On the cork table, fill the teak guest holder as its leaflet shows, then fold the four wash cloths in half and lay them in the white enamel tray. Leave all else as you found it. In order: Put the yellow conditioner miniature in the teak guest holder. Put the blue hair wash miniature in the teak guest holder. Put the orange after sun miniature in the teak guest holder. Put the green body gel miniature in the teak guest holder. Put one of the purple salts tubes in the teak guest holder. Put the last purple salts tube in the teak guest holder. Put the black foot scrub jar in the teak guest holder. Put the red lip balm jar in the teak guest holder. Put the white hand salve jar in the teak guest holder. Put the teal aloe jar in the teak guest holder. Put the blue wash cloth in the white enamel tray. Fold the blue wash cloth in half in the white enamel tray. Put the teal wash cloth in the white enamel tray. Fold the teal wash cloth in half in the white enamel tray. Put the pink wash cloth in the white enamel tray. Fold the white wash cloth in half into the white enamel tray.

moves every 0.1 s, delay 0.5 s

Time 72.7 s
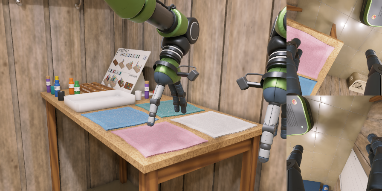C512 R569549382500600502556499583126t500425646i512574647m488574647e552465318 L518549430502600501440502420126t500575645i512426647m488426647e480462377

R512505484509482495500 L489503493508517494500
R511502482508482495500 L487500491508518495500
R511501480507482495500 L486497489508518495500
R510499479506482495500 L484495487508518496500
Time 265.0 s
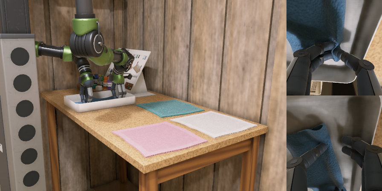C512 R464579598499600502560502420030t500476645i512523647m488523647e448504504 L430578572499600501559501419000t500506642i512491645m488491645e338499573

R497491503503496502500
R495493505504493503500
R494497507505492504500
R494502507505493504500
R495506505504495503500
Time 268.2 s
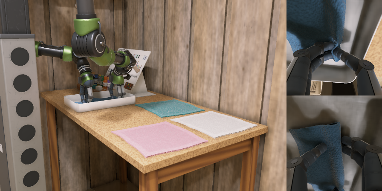C512 R461580602491599509569512429028t500477645i512522646m488522646e449504507 L430578572499600501559501419000t500506642i512491645m488491645e338499573

Rt500500502i500499501m500498501
Rt500498502i500501501m500500501
R499501499t500497502i500502501m500501501
R499502499t500497502i500502501
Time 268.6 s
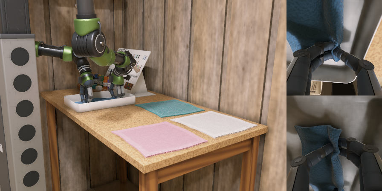C512 R461581602491599509569512429004t500491640i512511643m488512643e449504507 L430578572499600501559501419000t500506642i512491645m488491645e338499573

Rt500496502m500501501
Ri500502501m500501501
Rt500498501i500500501m500499500
R499501499m500499500
Rt500502500i500496499m500496499
Rt500508497i500492497m500492497
Rt500510496i500490496m500490496
R500502499t500510496
Rm500492497
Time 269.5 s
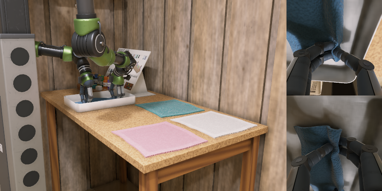C512 R461581602491599509569512429008t500489643i512514646m488513646e449504507 L430578572499600501559501419000t500506642i512491645m488491645e338499573

hold
hold
hold
hold
hold
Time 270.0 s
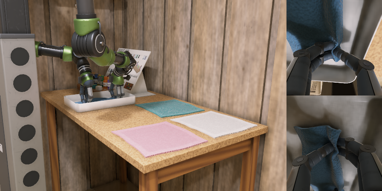C512 R461581602491599509569512429002t500491642i512510645m488510645e449504507 L430578572499600501559501419000t500506642i512491645m488491645e338499573

R499499499 L499498500501499500500
R499496500499501499500 L499496501501498500500
R499490501497501498500 L498491502501497501500
R498484502496502496500 L497487503501495501500
R497478504496502495500i500492497m500492497 L495483505502494501500
R496475505495502495500 L494480507502494501500
R495473507496503496500 L493479509
R494474509497504497500 L492478511501499500500
R494476509498504498500 L491478512500502500500
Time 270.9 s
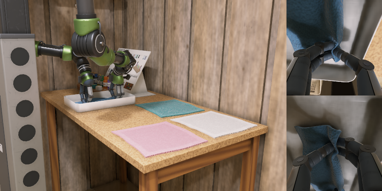C512 R461580602492599508569511428002t500491642i512510645m488510645e449504507 L430577573499600502561502421000t500506642i512491645m488491645e337499573

R494478510498504499500 L490479514499503500500
R493478511498504499500 L490479515499504499500
R493479511499504500500 L489480515499504499500
R492480512499503500500 L489480515499504499500
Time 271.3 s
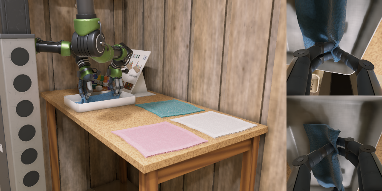C512 R460571604498600502567503426002t500491642i512509645m488510645e448504507 L428570575497600503566504425000t500506642i512491645m488491645e334498571

R492481512499503499500 L489481515499503500500
R491481514 L489482516500503500500
R491482514500502500500 L489483517
R490482515 L488483518501502500500
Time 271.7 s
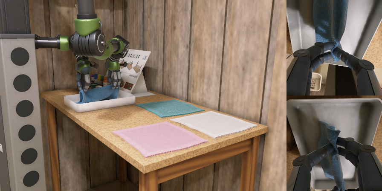C512 R458564607500600500564500423002t500491642i512509645m488510645e449504510 L425564580498600502564503423000t500506642i512491645m488491645e333497567

R490483515500502500500 L488483517
R491485513500502500500 L489485515500502501500
R493488511 L492488512
R494492507 L495492508
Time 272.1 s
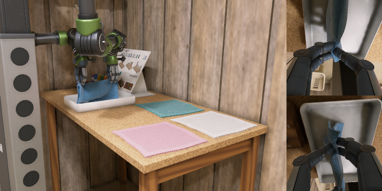C512 R455556612501600498560498420001t500491642i512509645m488510645e449503514 L421556586499600501560501420000t500506642i512491645m488491645e333496560

R497495504 L497495505
R498497502 L498497502
R499498500
hold
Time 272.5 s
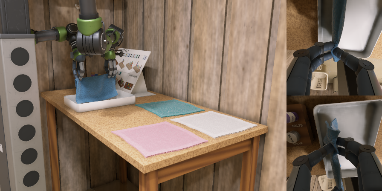C512 R451550617501600498558498419001t500491642i512509645m488510645e449502519 L416550592500600502559501419000t500506642i512491645m488491645e336496555

hold
hold
hold
R501499499
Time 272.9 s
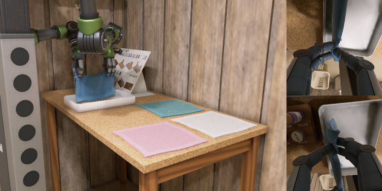C512 R450548620501600498558498419001t500492642i512509645m488510645e449502521 L415548595499600501558502419000t500506642i512491645m488491645e339497554

hold
hold
hold
hold
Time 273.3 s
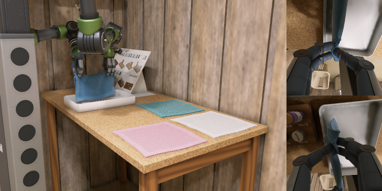C512 R450548620501600498558498419001t500492642i512509645m488510645e449502521 L415548595499600501558502419000t500506642i512491645m488491645e339497554

hold
hold
hold
hold
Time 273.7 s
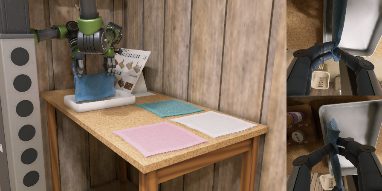C512 R450548620501600498558498419001t500492642i512509645m488510645e449502521 L415548595499600501558502419000t500506642i512491645m488491645e339497554

hold
hold
hold
R499501500 L498500500
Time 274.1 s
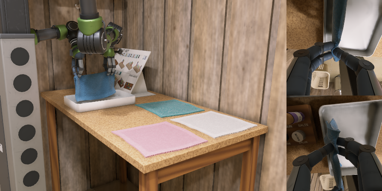C512 R450548620501600498558498419001t500492642i512509645m488510645e449502521 L415548595499600501558502419000t500506642i512491645m488491645e339497554

R497502501500501500500 L497500502
R495503505501501500500 L496501505
R493505507 L495502507500501499500
R494510507 L495506507
R496514504 L496508504
R501513497 L501508497
